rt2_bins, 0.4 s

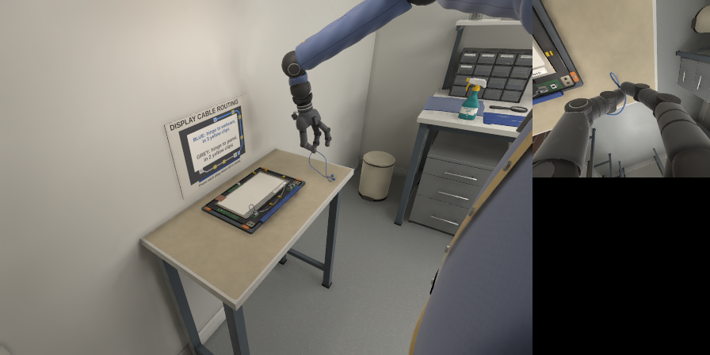R 776 -556 948, -15 -19 -97, -15 -97 21, 17, tips 0 -5 175, 15 8 176, -15 61 178. Base. Camera 164 330 1468, 61 -59 -52, -72 -70 -5

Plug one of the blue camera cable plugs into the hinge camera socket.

0 131 130 124 128 129 131 230 128 128 128 128 128 128 128 128 128 128 128 128
